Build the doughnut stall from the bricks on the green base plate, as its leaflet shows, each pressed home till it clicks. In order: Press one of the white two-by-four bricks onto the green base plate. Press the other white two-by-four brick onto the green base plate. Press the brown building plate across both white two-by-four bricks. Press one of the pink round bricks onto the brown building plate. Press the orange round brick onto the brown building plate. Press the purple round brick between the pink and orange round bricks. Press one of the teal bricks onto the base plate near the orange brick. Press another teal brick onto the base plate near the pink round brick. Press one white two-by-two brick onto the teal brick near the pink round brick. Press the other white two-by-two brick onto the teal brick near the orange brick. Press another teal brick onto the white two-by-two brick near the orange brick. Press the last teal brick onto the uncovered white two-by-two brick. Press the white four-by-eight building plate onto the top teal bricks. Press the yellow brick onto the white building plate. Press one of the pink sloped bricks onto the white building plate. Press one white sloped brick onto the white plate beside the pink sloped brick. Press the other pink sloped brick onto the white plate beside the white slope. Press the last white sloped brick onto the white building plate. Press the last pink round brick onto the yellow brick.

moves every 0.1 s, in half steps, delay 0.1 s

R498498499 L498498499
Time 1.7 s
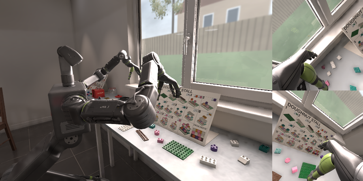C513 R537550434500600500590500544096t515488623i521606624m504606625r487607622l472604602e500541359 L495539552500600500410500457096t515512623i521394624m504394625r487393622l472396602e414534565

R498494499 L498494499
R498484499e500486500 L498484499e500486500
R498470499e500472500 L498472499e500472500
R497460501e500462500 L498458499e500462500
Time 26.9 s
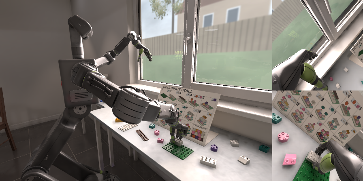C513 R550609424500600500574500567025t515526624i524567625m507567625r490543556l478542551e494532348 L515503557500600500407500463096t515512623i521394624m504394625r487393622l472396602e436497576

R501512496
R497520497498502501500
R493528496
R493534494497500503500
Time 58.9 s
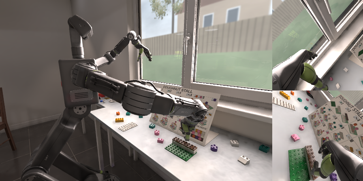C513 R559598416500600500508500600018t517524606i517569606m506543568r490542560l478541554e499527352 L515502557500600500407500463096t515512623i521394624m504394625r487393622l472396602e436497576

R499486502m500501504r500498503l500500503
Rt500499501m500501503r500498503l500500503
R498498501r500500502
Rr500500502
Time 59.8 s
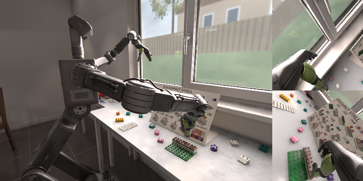C513 R559595416500600500508500600031t518517615i517581619m506545588r490540566l478539559e499527352 L515502557500600500407500463096t515512623i521394624m504394625r487393622l472396602e436497576

Rt498475504i506519502m499552527
Ri505509500m503538508
Rt499495499m502519501
Ri501501500
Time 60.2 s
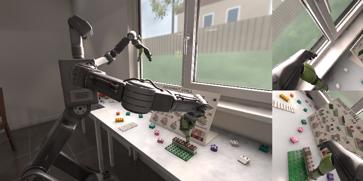C513 R559595416500600500508500600096t516488623i524606624m506603625r490540566l479539559e499527352 L515502557500600500407500463096t515512623i521394624m504394625r487393622l472396602e436497576

hold
hold
hold
R498494501t500502501i500498501m500499500e505492504
R493480504500498500500t500516501i500485501m500488500
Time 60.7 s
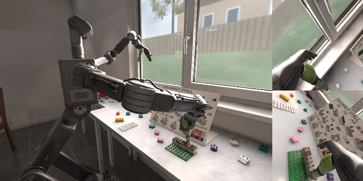C513 R559595416500600500508500600096t515488623i524606624m506606625r490540566l479539559e499527352 L515502557500600500407500463096t515512623i521394624m504394625r487393622l472396602e436497576

R486464513500496500500t500511501
R467472537500488500500t500513501i500488500m500489500
R449488559500480500500t500506500i500490499m500488499
R437506572500474500500i500488500m500488500
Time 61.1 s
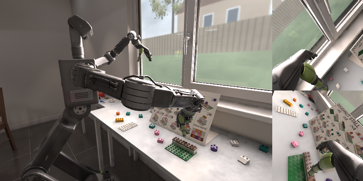C513 R552590423500600500499500600071t515504626i524589625m506592625r490540566l479539559e500524352 L515502557500600500407500463096t515512623i521394624m504394625r487393622l472396602e436497576

R431516577500474500500t500502498i500488500m500488500
R431520577500474500500t500509499i500495500m500490500e523506529
R431522577500474500500t500511500i500496500m500495500
R432522575500474500500t500506500i500499500m500499500
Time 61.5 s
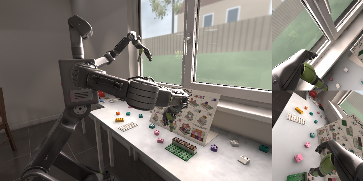C513 R538595440500600500479500598052t515511624i524578625m506578625r490540566l479539559e504526358 L515502557500600500407500463096t515512623i521394624m504394625r487393622l472396602e436497576

R435528569500474500500t500503500i500496500m500497500
R452536553502480501500t500503500i500499500m500498500
R468538533502488501500t500505500i500498500
R484528512t500513498i499495499m500494498r500501498l500500498
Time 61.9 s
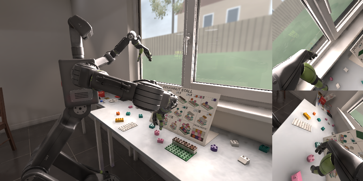C513 R527603451500600500465500594045t515515624i524575625m506576625r490540566l479539559e508531365 L515502557500600500407500463096t515512623i521394624m504394625r487393622l472396602e436497576

R495514503t500503500i500499500m500498500r500501500l501500500
Rt500499500i500502500m500501500r500500501l500500501
hold
hold
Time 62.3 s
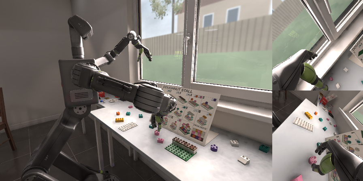C513 R527605452500600500465500594042t515519624i523575625m506576625r490540566l479539560e508532366 L515502557500600500407500463096t515512623i521394624m504394625r487393622l472396602e436497576

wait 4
R499498498
hold
hold
hold
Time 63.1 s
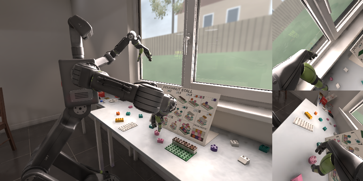C513 R527605452500600500465500594043t515518624i524576625m506576625r490540566l478539560e508532366 L515502557500600500407500463096t515512623i521394624m504394625r487393622l472396602e436497576

R499510498
R499520496
R499524496498500499500
R498522499t500505500i500495500m500496500e504504509
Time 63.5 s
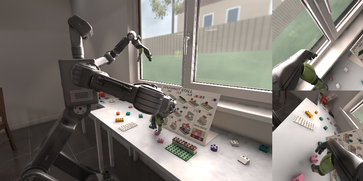C513 R527608451500600500465500594043t515518624i524576625m506576625r490540566l478539560e508534366 L515502557500600500407500463096t515512623i521394624m504394625r487393622l472396602e436497576

R500516500
R500508500m500496500
Rt500504500i500495500m500496500
Rm500496500
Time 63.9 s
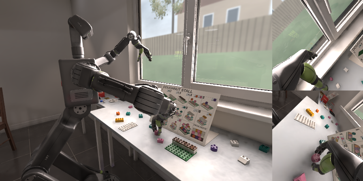C513 R527611451500600500465500594033t515523624i524571625m506572625r490540566l478539560e508534367 L515502557500600500407500463096t515512623i521394624m504394625r487393622l472396602e436497576

R498498499t500503500i500496500m500496500
Rt500503500i500495500m500496500
Rt500504500m500496500
Rt499500500i500499500m500501500
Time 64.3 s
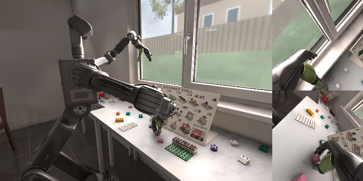C513 R527611451500600500465500594027t515525624i524566626m506568625r490540566l478539560e508534367 L515502557500600500407500463096t515512623i521394624m504394625r487393622l472396602e436497576

Rt501512497i499496498m500496498r500500498l500500498
Rt502524492i498490496m500490496r500500497l501500497
R498496499t504532488i498485495m499485494
R498480499t503530489r500500497l501501497
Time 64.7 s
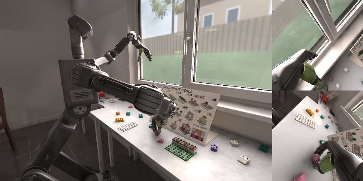C513 R527611451500600500465500594024t515527624i523566625m506567625r490540564l479539558e508534367 L515502557500600500407500463096t515512623i521394624m504394625r487393622l472396602e436497576

R501464496i498484495m499485494r500500497
R515452481500504500500l501500498
R528450464500508500500r500500497l500500498
R543460448500510500500
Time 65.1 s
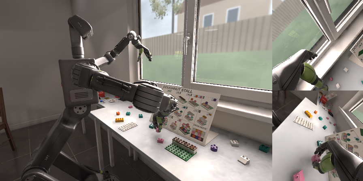C513 R531602447500600500468500595023t515528624i523565625m505567624r490540561l479540555e507530363 L515502557500600500407500463096t515512623i521394624m504394625r487393622l472396602e436497576

R552474438500512500500r500501497l500500498
R558478433500512500500e487488478
R556480432500512500500r500501498l500501498e489486480
R558482433500512500500e490492485
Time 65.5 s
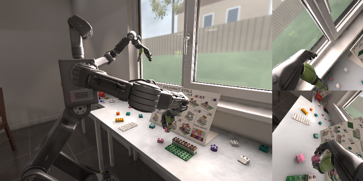C513 R543597433500600500476500597023t515528624i523565625m505567624r490541558l479540553e503528357 L515502557500600500407500463096t515512623i521394624m504394625r487393622l472396602e436497576

R553490436500512500500e496494493
R540506453500510500500r500501499l500501499e500500500
R524522471e504510507
R509522488e502512507
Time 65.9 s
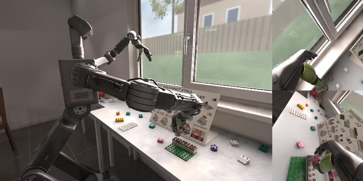C513 R552598423500600500483499598023t515528624i523565625m505567624r490541557l478541552e503527356 L515502557500600500407500463096t515512623i521394624m504394625r487393622l472396602e436497576

R501510496498502499500r499501499
R498502499
hold
hold
hold
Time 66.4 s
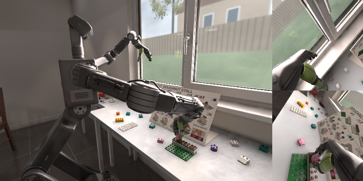C513 R553600422500600500484500599023t515528624i523565625m505567624r489542556l478542551e503529357 L515502557500600500407500463096t515512623i521394624m504394625r487393622l472396602e436497576

hold
hold
hold
R497498503
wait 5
Rt502529488r500501500
hold
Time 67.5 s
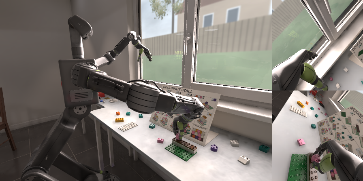C513 R553601423500600500484500599023t515528624i523565625m505567624r489543556l478542551e503529357 L515502557500600500407500463096t515512623i521394624m504394625r487393622l472396602e436497576

hold
R497502497500502500500
R497506495500504500500
R497506497
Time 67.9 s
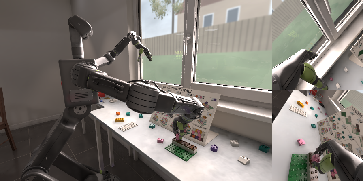C513 R552601422500600500485500599023t515528623i523565625m505567624r490543556l478542551e503529357 L515502557500600500407500463096t515512623i521394624m504394625r487393622l472396602e436497576

R498506499
R499504504
R496500507
R493498502
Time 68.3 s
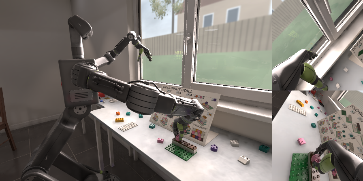C513 R553603422500600500485500599023t515528623i523565625m505567624r490543556l478542551e503529357 L515502557500600500407500463096t515512623i521394624m504394625r487393622l472396602e436497576

R493498496
R498500491
R505498491
R507498498
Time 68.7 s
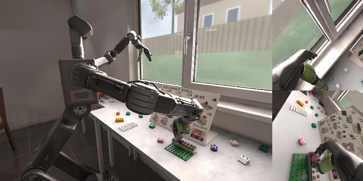C513 R552603422500600500485500599023t515528623i523565625m505567624r490543556l478542551e502529356 L515502557500600500407500463096t515512623i521394624m504394625r487393622l472396602e436497576

R505500505
R499508504
R494518498
R493520496498500501500
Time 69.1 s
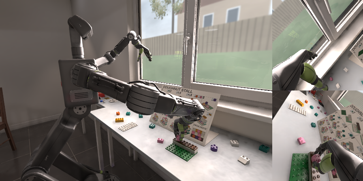C513 R553603422500600500485500599023t515528623i523565625m505567624r490543556l478542551e503530357 L515502557500600500407500463096t515512623i521394624m504394625r487393622l472396602e436497576

R495518495
R495518495
hold
hold
R497508497500500500500t501515496i499492498m501493498
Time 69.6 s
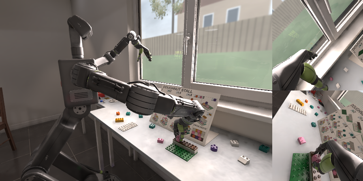C513 R553604422500600500486500599023t515528623i523565625m505567624r490543556l478542551e503530358 L515502557500600500407500463096t515512623i521394624m504394625r487393622l472396602e436497576

R498500499t500500501i500499500m500499500
R498498499501500498500t500498500i500502500m500502500
R496494499t500496500i500504500m499504500
R496478499t500493499i500508500m500507500r500499502l500500501
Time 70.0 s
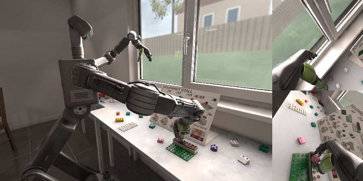C513 R553603422500600500486500599027t515525624i524566625m505568624r490543556l478542551e503530357 L516503557500600500407500463096t515512623i521394624m504394625r487393622l472396602e436497576

R495458505t500497500i500504500m500503500r500500503l501499504
R477452525t500494500i500506500m501505500r500498505l500499503
R458458549500502500500t500497501m501503501r500499504l501497504
R440474567i500504501r500500503l501499503e504484501
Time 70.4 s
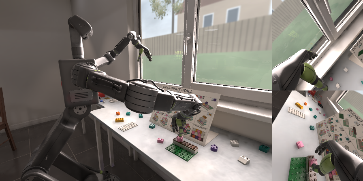C513 R550596425501600500486500599039t515519624i524573625m505574624r490542560l478540554e502528355 L515502557500600500407500463096t515512623i521394624m504394625r487393622l472396602e436497576

R433488577500502500500r500499505l501499503e507488506
R430496582500504500500i500501500r500498504e511498513
R428500580r500499503l500500502e517498521
R428500580502504501500
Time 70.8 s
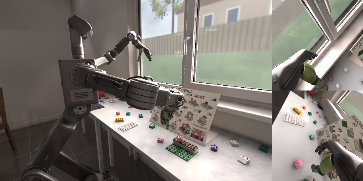C513 R536594442501600500488500599043t515517624i524576626m506576625r490540565l479539558e503525356 L515502557500600500407500463096t515512623i521394624m504394625r487393622l472396602e436497576

R430500580l500500502
R430500580502504501500
R429502578
R429502578500504500500
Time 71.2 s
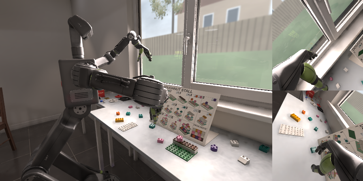C513 R519595461500600500491500600044t515517624i524576625m506576625r490540566l478539560e509526366 L515502557500600500407500463096t515512623i521394624m504394625r487393622l472396602e436497576

R428502580e532508565
R431502578500504500500e530512572
R431502578
R429502578502504501500
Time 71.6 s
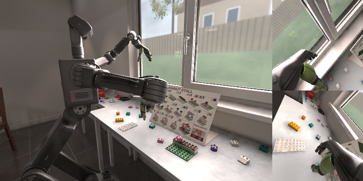C513 R504595478501600500493500600044t515517624i524576625m506576625r490540566l478539560e515529381 L515502557500600500407500463096t515512623i521394624m504394625r487393622l472396602e436497576

R431502578502504501500
R431502578500504500500
R429502576500504500500
R429502576502504501500e496528596
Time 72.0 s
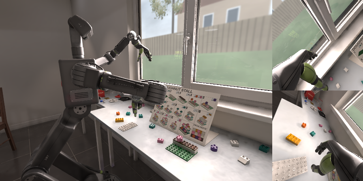C513 R491596493500600500495500600044t515517624i524576625m506576625r490540566l478539560e517535395 L515502557500600500407500463096t515512623i521394624m504394625r487393622l472396602e436497576

R431504577502504501500
R431502577500504500500
R429502576500504500500
R431504577
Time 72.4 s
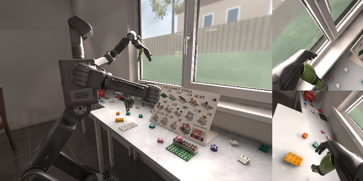C513 R476597511500600500498500600044t515517624i524576625m506576625r490540566l478539560e515542417 L515502557500600500407500463096t515512623i521394624m504394625r487393622l472396602e436497576

R431506577502504499500
R431510577
R433514571e434554575
R447520556500502500500e432566550
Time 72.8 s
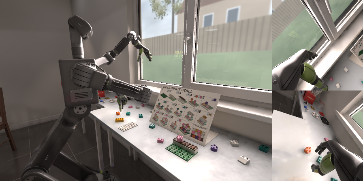C513 R459600530500600500501500600044t515517624i524576625m506576625r490540566l478539560e502551441 L515502557500600500407500463096t515512623i521394624m504394625r487393622l472396602e436497576

R463524537e442556530
R481520518e463536513
R493512504e479524500
R499506498
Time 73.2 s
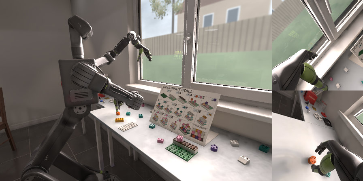C513 R454604535500600500502500600044t515517624i524576625m506576625r490540566l478539560e493560445 L515502557500600500407500463096t515512623i521394624m504394625r487393622l472396602e436497575

hold
hold
hold
hold
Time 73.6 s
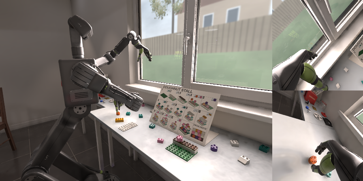C513 R454605535500600500502500600044t515517624i524576625m506576625r490540566l478539560e493561444 L515502557500600499407500463096t515512623i521394624m504394625r487393622l472396602e436497576

hold
hold
hold
R501498496
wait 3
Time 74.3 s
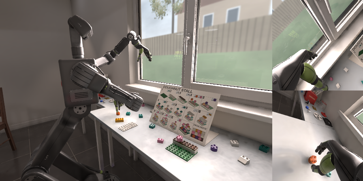C513 R454605535500600500502500600044t515517624i524576625m506576625r490540566l478539560e493561444 L515502557500600500407500463096t515512623i521394624m504394625r487393622l472396602e436497576

R499508496500502500500
R500518494501504498500
R502524494
R501524496t500505500i500495500m500495500
R501516498
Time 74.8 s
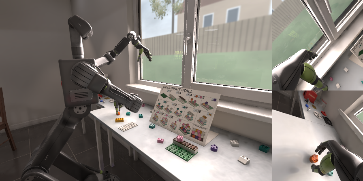C513 R454608535501600500503500600044t515517624i524576625m506576625r490540566l478539560e492563443 L515502557500600500407500463096t515512623i521394624m504394625r487393622l472396602e436497576

R499506498t500505500m500495500
R499502498t500504500i500496500m500495500
Rt500504500i500496500m500495500
Rt500504500i500496500m500495500
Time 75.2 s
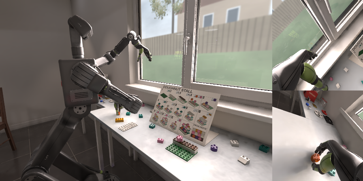C513 R455611535501600500503500600033t515523624i524571625m506570625r490540566l478539560e492564443 L515502557500600500407500463096t515512623i521394624m504394625r487393622l472396602e436497576

Rt500505500i500496500m500495500
Rt501500500i500495500m500499500
Rt501507498i499497499m500497498
Rt502520494i499492498m500491496r500500498l501501498
Rt503530489i498489496m500487494r500500497
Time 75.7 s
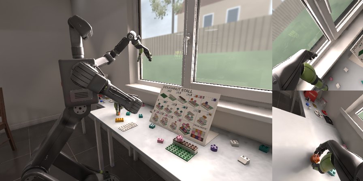C513 R455611535501600500503500600026t515525624i524567625m506566625r490540566l478539560e492564443 L515502557500600500407500463096t515512623i521394624m504394625r487393622l472396602e436497576

R499494498t502523493i499490497m500490496l501501497
R499478496t502523493i498489497m499489496r500500497
R505462491500504500500i498488497m499488496r500500497l501500498
R525460468500512500500t502524492l500500498
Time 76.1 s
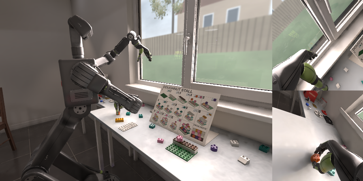C513 R455609534501600500503500600024t515527624i524567625m506566625r490540563l479540557e492563443 L515502557500600499407500463096t515512623i521394624m504394625r487393622l472396602e436497576

R549468441499518502500i498487496r500500497l500500498
R564476426499522502500t502526491i498486496m500487495l500500498e542496431
R570486420498526501500t502529489i498485495m500485494r500501497l500501498e539496426
R570490420498528501500t502531488i498484494m500485493r500501497l500501498e532498420
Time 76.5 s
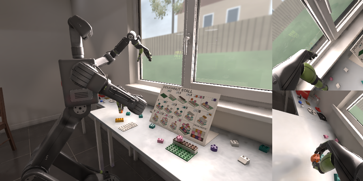C513 R464603524500600500516500599024t515527624i523567625m506565625r490540560l479540554e499562433 L515502557500600499407500463096t515512623i521394624m504394625r487393622l472396602e436497575

R568492419499526502500l500501498e527498416
R568490419499526502500i498484495r500501498l500501498e523494415
R568490417498526501500i498485495m500485494e517492414
R568488417498526501500e513488414
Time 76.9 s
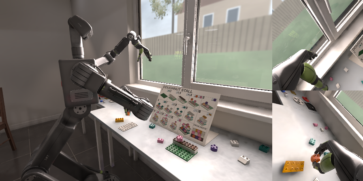C513 R479601507498600500535501594023t514527624i524566625m506565625r490541557l478541552e505562414 L515503557500600499407500463096t515512623i521394624m504394625r487393622l472396602e436497576

R568488417500526500500e509484413
R568486419500526500500e507480415
R568484419499526502500e502476416
R568484419499526502500e497472418
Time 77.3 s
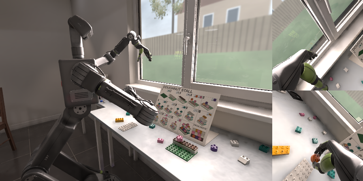C513 R496598487497600500555501583023t514527624i524566625m506565625r490542556l478542551e507557390 L515503557500600499407500463096t515512623i521394624m504394625r487393622l472396602e436497576

R570484420498526499500e496468418
R568484419498526499500
R568484419500526500500
R568484417500526500500
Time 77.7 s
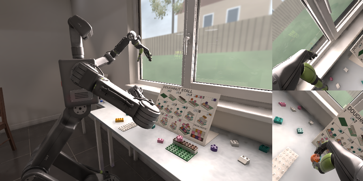C513 R512595469497600500571502571023t514527624i524566625m506565625r490542556l478542551e505550373 L515502557500600500407500463096t515512623i521394624m504394625r487393622l472396602e436497576

R568484419501524498500
R568486419499524498500
R568488419498526499500
R568490419500524500500t504531488r500501500e477462448
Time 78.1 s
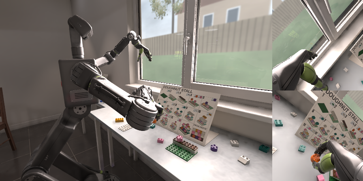C513 R525592454497600501581502558023t514527624i524566625m506565625r490542556l478542551e501545362 L515502557500600500407500463096t515512623i521394624m504394625r487393622l472396602e436497576

R568494417501524498500e475464454
R566496417499524498500e476470460
R566498419499524498500e479474469
R568502419499522498500
